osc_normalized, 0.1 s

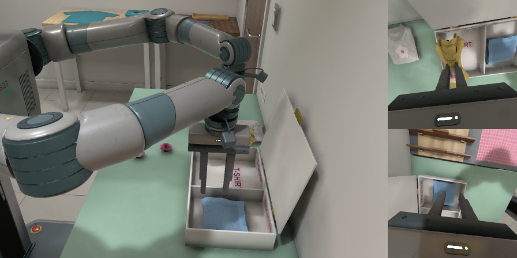R 682 -219 181, 0 0 -100, -100 0 0, 41. L 723 71 157, 0 0 -100, 0 -100 0, 14. Base. Camera 639 -818 723, -2 84 -54, 100 4 4

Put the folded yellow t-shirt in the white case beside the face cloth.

[0.000, -0.002, 0.000, 0.000, 0.000, 0.000, 0.35, 0.016, -0.039, -0.038, 0.000, 0.000, 0.000, 0.88, 0.000, 0.000, 0.000]
